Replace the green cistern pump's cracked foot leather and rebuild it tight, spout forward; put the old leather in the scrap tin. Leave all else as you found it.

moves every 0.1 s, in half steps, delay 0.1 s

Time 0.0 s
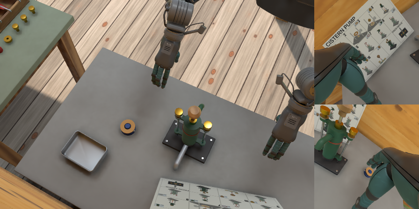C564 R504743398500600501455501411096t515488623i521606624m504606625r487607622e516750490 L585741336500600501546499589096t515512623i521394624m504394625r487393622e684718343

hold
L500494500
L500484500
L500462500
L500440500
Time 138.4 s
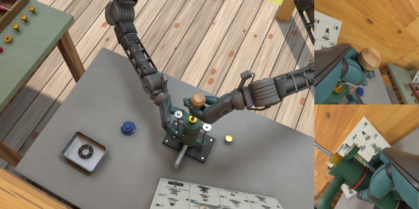C564 R521765353589513455455498411050t515515625i521581626m504580625r487579621e452755477 L516722357419533549548488587000t516444618i522454623m505465617r489457556e642726401

L500560502493500505500
L500544500496500503500t506474480
L498522500
hold
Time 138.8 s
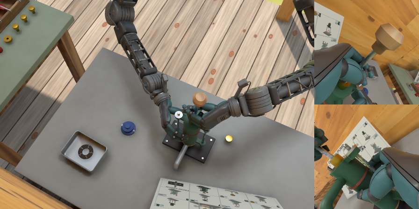C564 R521765353589513455455498411050t515515624i521581626m504581625r487579621e452754477 L516732357418532548548492587000t516443617i523453623m505464616r489457556e643729404

L500500500
R500496500500500500500
Lt506476481i495516491m499504496
R500498500 Lt507476482i496516492m498504496
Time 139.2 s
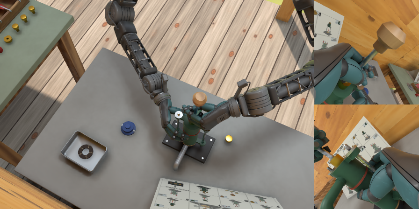C564 R521765353589513455455499411050t514515624i521581626m504581625r487579621e452754477 L516732357418532548548492587000t516443617i523453623m505464616r489457556e643729404

Lt507477482m498503495
Lt508477483i497518492
L500498500t508479484i499518492m498500497
L500490500t506494496i502508498m499491503r500500502
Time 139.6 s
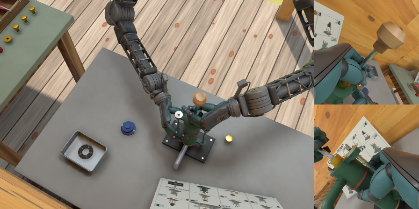C564 R521765353589513455455499411050t514515624i521581626m504581625r487579621e452754477 L516732357418532548548492587000t514443617i521451625m504465613r489457556e643729404

L500480500500498500500t504518507i506489503m500475508r501502506
Rt502549480r501492499 L502474500t504533510i506483504m500470510
L502472500500498500500i502483503m497471507r500503508
L502472498500496500500i502485502m500484504r500501507
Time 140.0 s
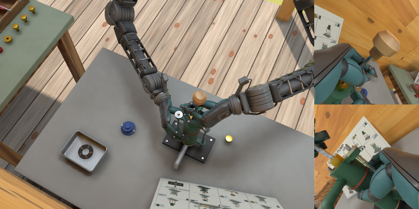C564 R521765353589513455455499411050t514515624i521581626m504581625r487579621e452754477 L516727357418532547547492588016t518469626i527438628m503437621r490459562e643727403

L502470498t500506500i500497500m501496502r500502506
L502468498t499502499i499495500m501499502r500500504
L502462498i499495499m502500501
L504460497t498500499i499494499r500499499
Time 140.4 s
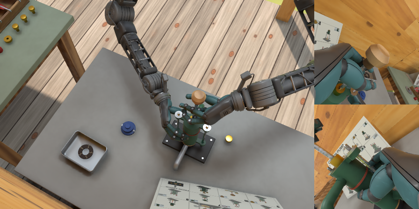C564 R521765353589513455455499411050t514515624i521581626m504581625r487579621e452754477 L517720357417533546546492589028t517476626i526435629m504431624r490460569e644725402

Rt503549480 L506460497m501500501r500500498
L504464497i499499498m501501501
L502472498t499499499
Li499500499r500500499
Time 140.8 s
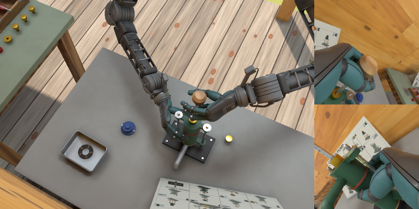C564 R521765353589513455455499411050t514515624i521581626m504581625r487579621e452754477 L518713356417533546546492589028t516475626i525433626m506432625r490460567e644722400

L500496500
Lt499495499i499505499m501501500
L500500500t499493499i499508499m501504500
hold
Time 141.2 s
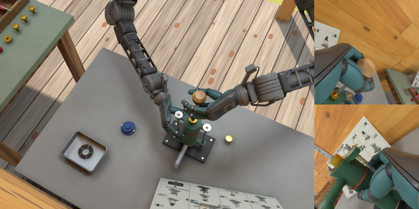C564 R521765353589513455455499411050t514515624i521581626m504581625r487579621e452754477 L518712356417533546546492589021t515471624i524437626m506433625r490460566e644722400

Lt500496500i500506500m500504501
Lt500497500i500505500m500504500
Lt500497500i500505500m500505500
Rt504549480 Lt500496500i500506500m500505500
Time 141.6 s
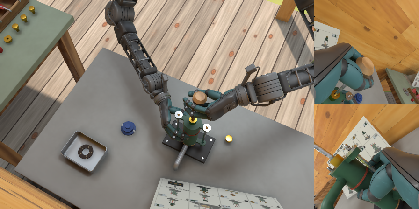C564 R521765353589513455455499411050t514515624i521581626m504581625r487579621e452754477 L518712356417533546546492589011t515467624i524443626m507438625r490460566e644722400

Lt500501500i500501500m500505500
Li500500499m500505500
Lm500505500
Lm500505500
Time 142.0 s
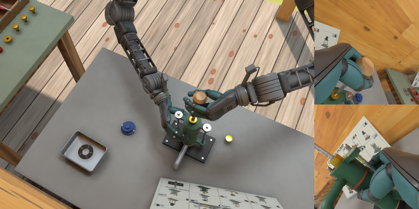C564 R521765353589513455455499411050t514515624i521581626m504581625r487579621e452754477 L518712356417533546546492589009t514468624i524444625m507445625r490460566e644722400

Lm500505500
Lt502486496i499506498m499505497r500500499
Lt503472489i497512495m499510493r500500497
Lt503477491i498511496m499507495
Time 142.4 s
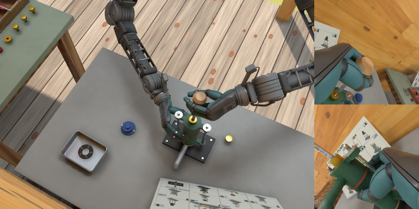C564 R521765353589513455455499411050t514515624i521581626m504581625r487579621e452754477 L518712356417533546546492589000t515459622i523447624m506451623r490460565e644722400

Lt502484494i498510497r500500497
Lt502484493i498510496m499507496r500500497
Lt502483492
Lt503478489i497512494m499510494r500500497
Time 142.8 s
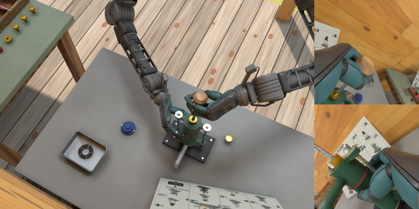C564 R521765353589513455455498411050t514515624i521581626m504581625r487579621e452754477 L518713356417532546546492589000t515457621i523450623m507451622r490460561e644722400

Lt504474486i496514493m498512493r500499497
Lt505470483i496516492m498514492
Lt505470481i494517490m500513491r500499497
Rt505549480 L498496498t504474484m500510493r500499498
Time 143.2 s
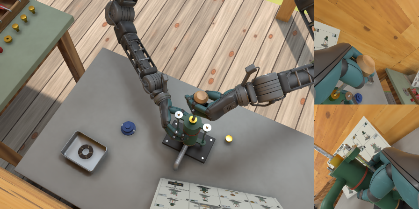C564 R521765353589513455455498411050t514515624i521581626m504581625r487579621e452754477 L518712356417532546546492589000t516450619i524450623m505459618r490459558e644722400

L493496497i494521489m499508495
L489496496r500499499
L489498496i494521488r500499499
L493502497t505474484i494522488m499507496
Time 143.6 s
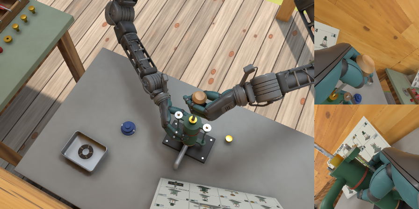C564 R521765353589513455455498411050t515515624i521581626m504581625r487579621e452754477 L516712356417532546546491589000t515450619i523451623m505461617r490458556e642722399

L495508497
L497512496
L500514498t505473484m499508496
L500514500
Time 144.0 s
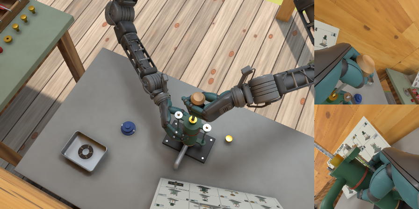C564 R521765353589513455455498411050t515515624i521581626m504581625r487579621e452754477 L515714356417532546546491589000t515451619i523452623m505462617r490457556e642723400

L500512500
L500506498t505472483i494522487m499507495
hold
hold
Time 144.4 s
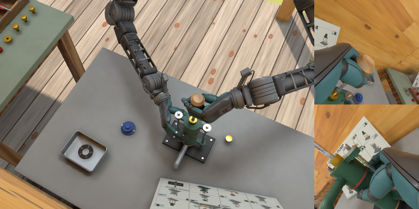C564 R521765353589513455455498411050t515515624i521581626m504581625r487579621e452754477 L515716356417532546546491589000t515451620i523452623m505462618r490457556e642724400

Li494522487
hold
hold
L500496498t505472484
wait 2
Li493523486
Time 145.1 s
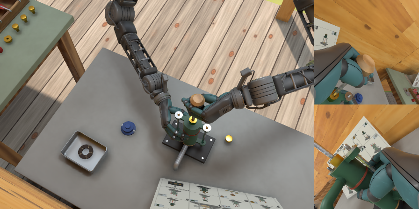C564 R521765353589513455455498411050t515515624i521581626m504581625r487579621e452754477 L515716355417532546546491589000t515451620i523452623m505462618r490457556e642724400

hold
L500500498
L498502498
L496506501t504473484
L498514500
L500520500
L500520498
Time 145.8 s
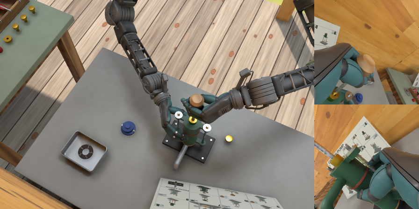C564 R521765353589513455455498411050t515515624i521581626m504581625r487579621e452754477 L515718356417532546546491589000t515451620i523453623m505462618r490457556e641725400

L500516498
L500508498
hold
hold
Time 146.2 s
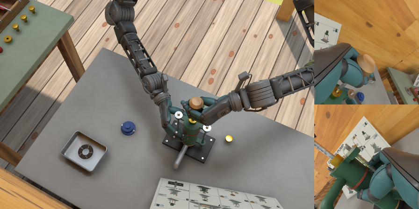C564 R521765353589513455455498411050t515515624i521581626m504581625r487579621e452754477 L515721356417532546546491589000t515451620i523453623m505462618r490457556e641726401

L500510498
L500520498t504474485
L500536500e503508507
L500544498i493523486e504510509
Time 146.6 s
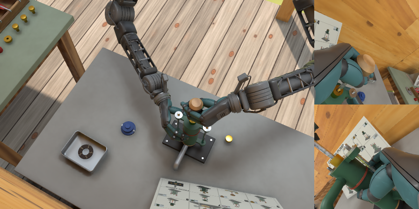C564 R521765353589513455455498411050t515515624i521581626m504581625r487579621e452754477 L514725356417532546546491589000t515451620i523453623m505462618r490457556e641727402

L502544498
L500534498
L500526498i493523485
L500520498
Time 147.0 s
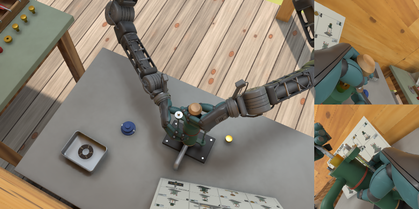C564 R521765353589513455455498411050t515515624i521581626m504581625r487579621e452754477 L515733356417532546546491589000t515451620i523453623m505462618r490457556e641729404

L500510500
hold
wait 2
R500496498500500500500
hold
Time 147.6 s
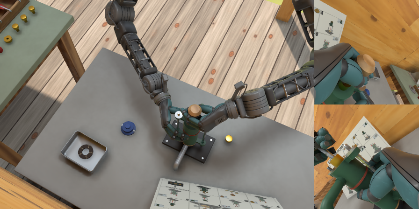C564 R521765353589513455455498411050t515515624i521581626m504581625r487579621e452754477 L515734356417532546545491589000t514451620i523453623m505462618r490457556e641730404

Lt504474486
hold
R500500500t503532492i499481497m501490498r500495500 Lt502484492i496514492m499505497
Rt500506500i500497500m500498500r500499500 Lt500497499i499503499m500501500
Rt500498500i500502500m500502500r500502500 Lt500502499i501498500m500498500
Rt500497500i501504500m500504500r500504500 Lt499505500i501497500m499496501
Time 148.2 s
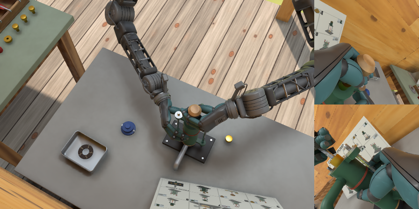C564 R521765353589513455455498411053t515514625i521582626m504581626r487580621e452754477 L515734356417532546546492589000t515452620i523450624m505462618r490457556e641730404

Rt500491499i500508500m500508500r500508500 Lt499511501i502492500m499487503r500501502
Rt501486499i500514500m500513500r500512500 Lt499528504i502479501m498475506
Rt501490500i500509500m500507500r501507500 Lt500536505i501476501m498472508r500501505
Rt501497500i500500499m500500499r501502500 Lt499535503i499484501m499478506r500501505
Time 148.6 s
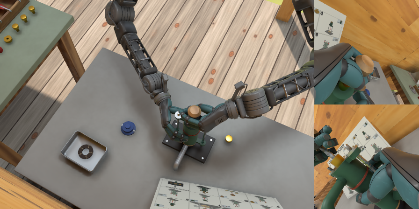C564 R521765353589513455455498411074t515503624i521593626m504592626r487590621e452754477 L515734356417532546546492589010t515466622i526437625m503446622r490458557e641730404

Rt500502500i500494499 Lt500510501i498496501m501489503r500501508
Rt500503500i500496500m500497500 Lt500496500m502495501r500501507
Lt500490500m502497500r500501506
Lr500500505
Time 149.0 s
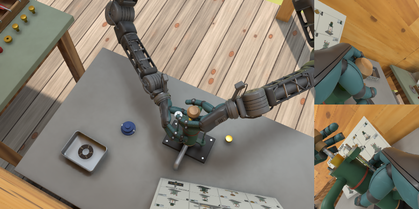C564 R522765353589513455455498411071t515503624i521590625m504589625r488590621e452754477 L515734355417533545545492589040t515483624i524427626m504430626r490460565e641730404

Li500501500m501499500
Lt500498501m501500500
R494500501t500496500i500504500m500505500r500505500 L500500500t500501501i500499500m501498500
R487498507 L509496494r500500501
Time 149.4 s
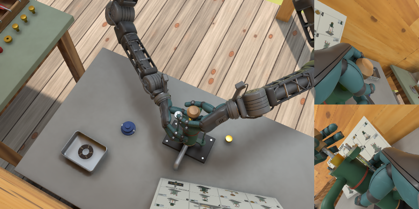C564 R521765353589513455455498411072t515503624i521590626m504590626r488591622e452754477 L515734355417533545545492589036t515479624i524428626m506428625r490460568e642730404

R474496513t500496500i500504500 L524490487t500501500
R455494523 L544482475r500500499
R442492529 L563476468r500500498
R433490535 L573476464r500500498
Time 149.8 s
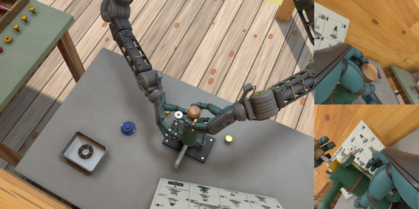C564 R513764357588514455455498411080t515499624i521594626m504594625r488595621e445752482 L523731351417533545546492589038t515480624i524427626m506427625r490460568e646728405

R431488542 L579480467r500500498
R430484550 L590488473
R437480555 L596494482
R445480555 L593500486
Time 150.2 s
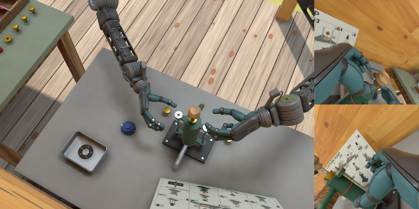C564 R499760367588514455455498411080t515499624i521594626m504594625r488595621e433745492 L542728345417533545545492589038t515480624i524427626m506427625r490460566e654725410

R458484549 L577500489
R470486534 L553500492e526486518
R483492519 L532500496e516488509
R493496507 L514500497
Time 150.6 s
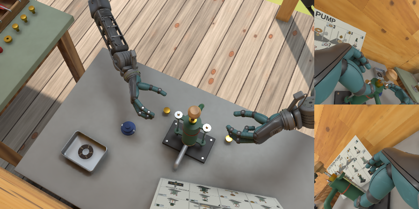C564 R492758375588513455455498411080t515499624i521594626m504594625r488595621e427740500 L554728343417533545545492589038t515480624i524427626m506427625r490460566e660722414

hold
hold
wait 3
R498502502 L500502500
hold
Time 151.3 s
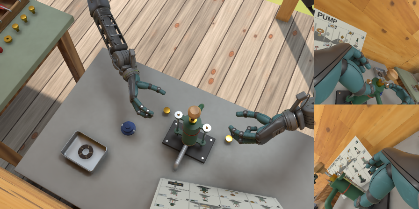C564 R492757375589513455455498411080t515499624i521594626m504594625r488595621e427740500 L554728343417533545546492589038t515480624i524427626m506427625r490460566e660722414

hold
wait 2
Rt500499500i500501500m500501500
Rt500496500i501505500m501503500r500489500
Rt500492500i502509499m501507500r500462487
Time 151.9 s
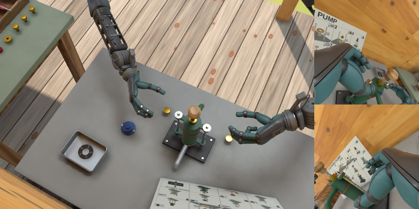C564 R492758375589513455455498411081t515499624i521595626m504594625r488594621e427740501 L554728343417532545545492589038t515480624i524427626m506427625r490460566e660722414

Rt500490499i502509499m502510500r502448463
Ri502506499m502509500r503459449
Rr502482462
hold
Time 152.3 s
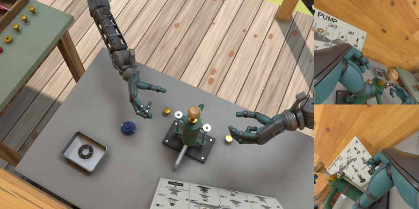C564 R492758375589513455455498411096t515489623i523605624m506605626r490540579e427740501 L554728343417532545545492589038t515480624i524427626m506427625r490460566e660722414

Rr500499494
Rt500503501i500497501m500497500r500501495 L500500502
R500502502501500504500t500511501i500488501m500488500r500501496 L500506502498500498500
R501506504503500507500t500511501 L503514504497500494500
